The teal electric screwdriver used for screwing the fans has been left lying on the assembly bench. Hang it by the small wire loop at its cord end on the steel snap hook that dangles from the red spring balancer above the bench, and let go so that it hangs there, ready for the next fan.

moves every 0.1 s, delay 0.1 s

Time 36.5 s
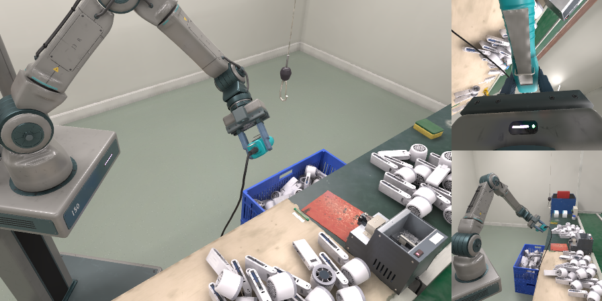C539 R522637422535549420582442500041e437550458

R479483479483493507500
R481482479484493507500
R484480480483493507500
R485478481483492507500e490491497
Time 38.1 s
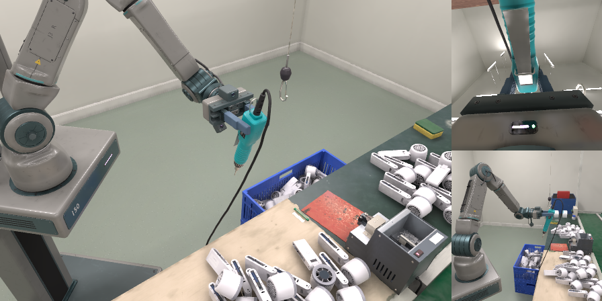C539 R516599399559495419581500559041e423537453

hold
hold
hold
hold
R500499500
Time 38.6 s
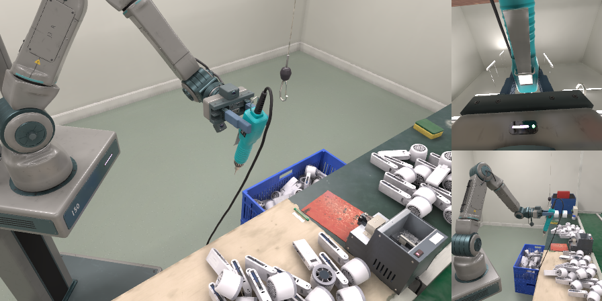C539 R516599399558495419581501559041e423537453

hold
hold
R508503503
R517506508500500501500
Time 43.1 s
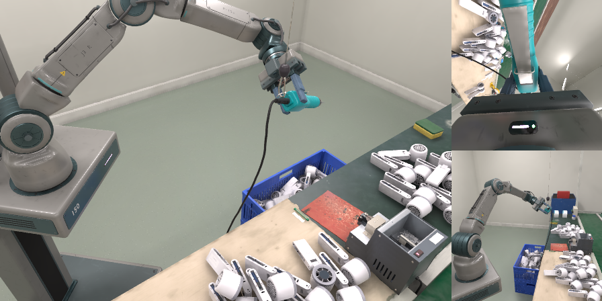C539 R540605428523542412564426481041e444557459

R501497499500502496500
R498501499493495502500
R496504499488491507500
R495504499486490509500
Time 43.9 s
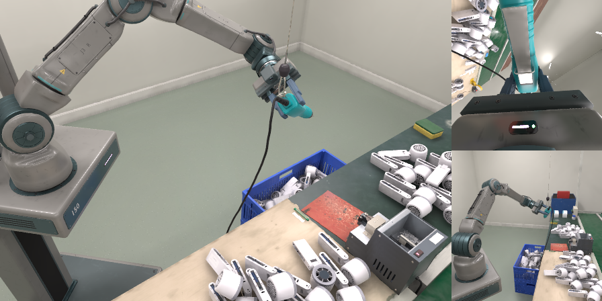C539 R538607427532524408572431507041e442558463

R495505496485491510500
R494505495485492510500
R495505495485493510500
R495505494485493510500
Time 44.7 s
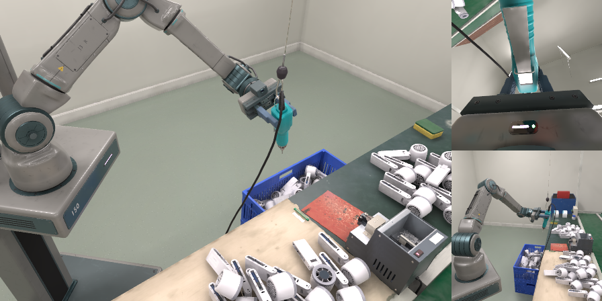C539 R534610422548497413582467547041e437558469

R495502492484495511500
R495501492484495511500
R495500493486496510500
R496499494489497507500
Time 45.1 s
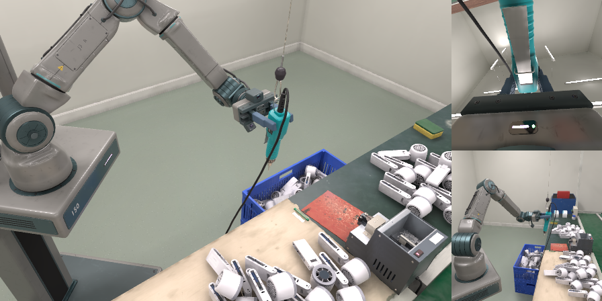C539 R532611419556486418582492557041e436558471

R498499496494499504500
hold
R500500500499500500500
hold
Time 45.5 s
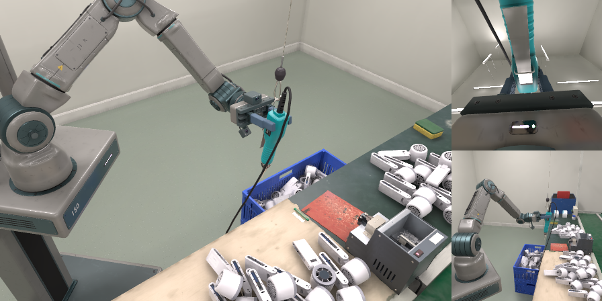C539 R531610418558484420581500559041e436558471

hold
hold
hold
R500499500500500500500
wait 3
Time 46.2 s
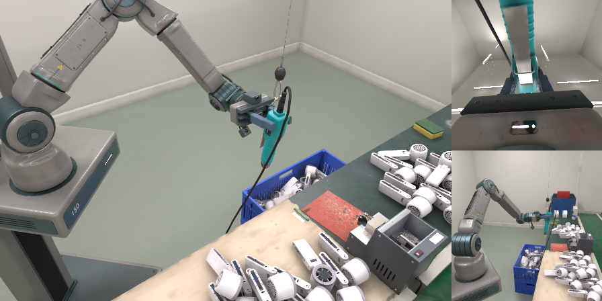C539 R531610418558484420581500559041e436558471

R500501500500500500540
R500501500500500500540
R500501500500500500536
hold
hold
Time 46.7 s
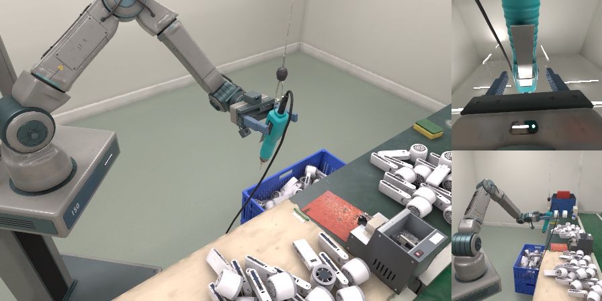C539 R531611418558484420581500559082e436558471

R496500505499500500500
R490500513
R480500526
R473500537
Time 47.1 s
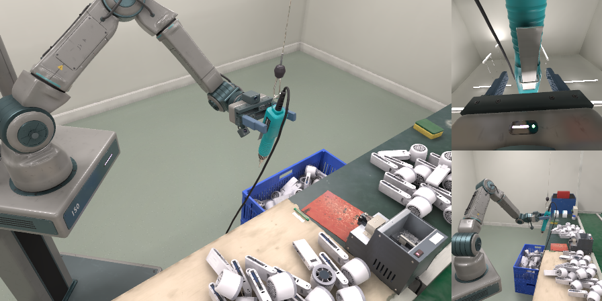C539 R530611420558483420581501559082e435558472

R468499545
R466500547
R469500543
R474500534
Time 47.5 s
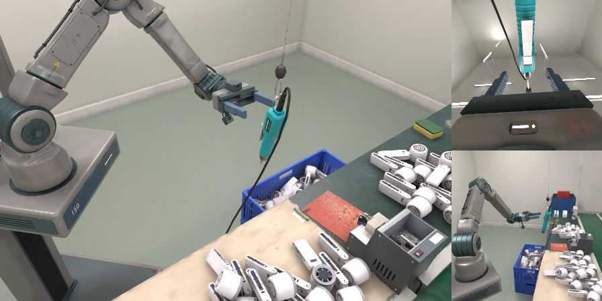C539 R518611437558483420581501559082e426555478

R484500521
hold
hold
R501500499
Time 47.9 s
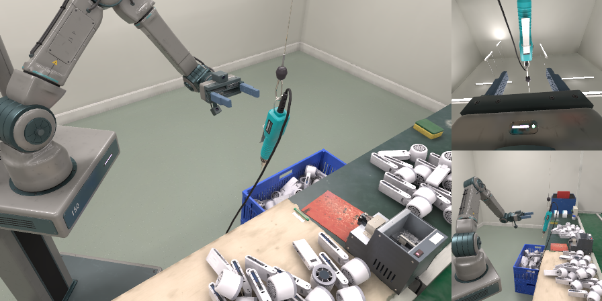C539 R511611447558483420581501559082e421555481

hold
hold
hold
hold
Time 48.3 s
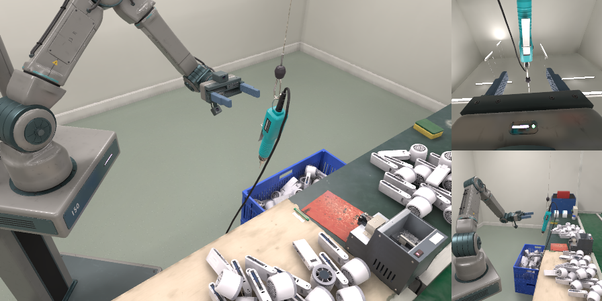C539 R511611447558483420581501559082e421555481

hold
hold
hold
hold
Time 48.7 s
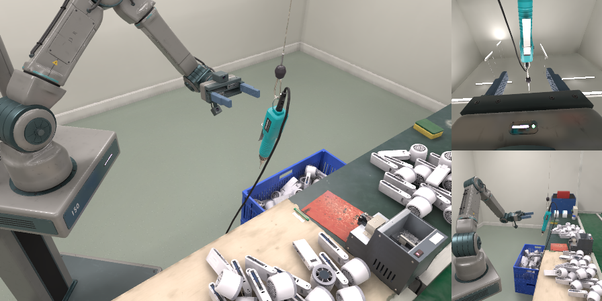C539 R511611447558483420581501559082e421555481

hold
hold
hold
hold
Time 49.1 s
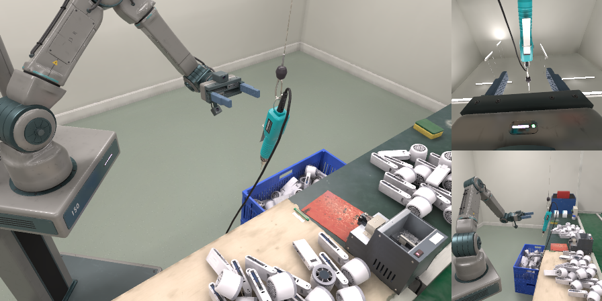C539 R511611447558483420581501559082e421555481

hold
hold
hold
hold
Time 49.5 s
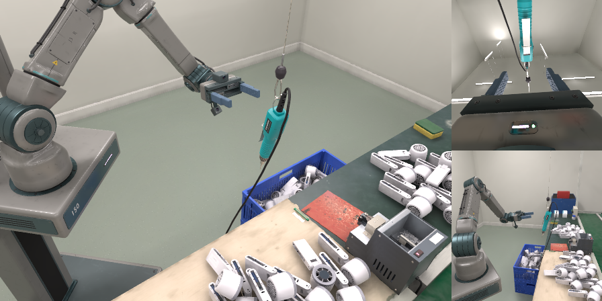C539 R511611447558483420581501559082e421555481

hold
hold
hold
hold
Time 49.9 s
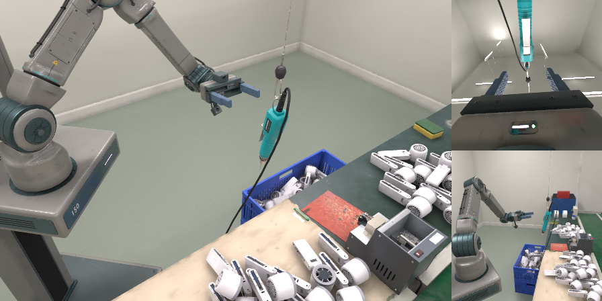C539 R511611447558483420581501559082e421555481

done
